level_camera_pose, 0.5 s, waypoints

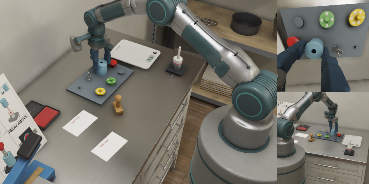R -117 999 1302, 1 100 0, -76 0 -65, 49. Camera 1965, 5 66 75, 100 -7 0
R471750575501600500424500435049

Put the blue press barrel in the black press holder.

R479733577501600500424500435042
